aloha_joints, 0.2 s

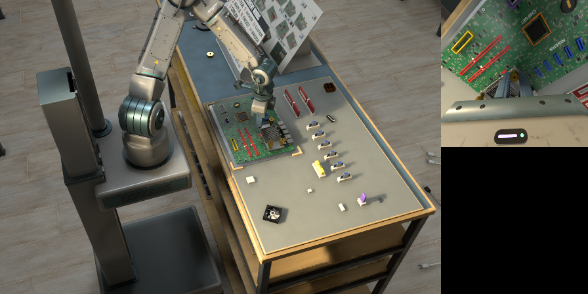R joints -54 48 -62 123 61 49 168, 471 43 72, 0 0 -100, 57 82 0, 17. Torso joints 542. Base. Camera -25 -1017 1257, 20 63 -75, 95 -32 -1
[-0.951, 0.840, -1.079, 2.155, 1.069, 0.850, 2.929, 0.15, 0.542, 0.000, 0.000, 0.000]

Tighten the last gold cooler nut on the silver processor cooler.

[-0.951, 0.840, -1.079, 2.155, 1.069, 0.850, 2.930, 0.29, 0.542, 0.000, 0.000, 0.000]
